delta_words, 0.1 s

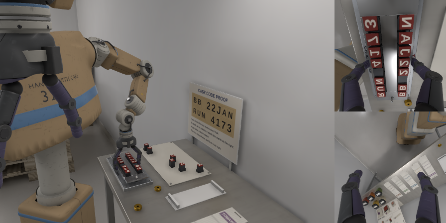R -164 150 304, 0 100 0, 28 0 96, 126, tips 0 -74 146, 0 74 147. L -185 599 1057, 0 100 0, 89 0 45, 92, tips 0 55 147, 0 -53 147. Base. Camera 630, 0 30 95, 100 0 0

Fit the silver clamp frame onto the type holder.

R right 0 tipaway 0i500500500 L up 2 open 4t500503500i500498500 B500500500
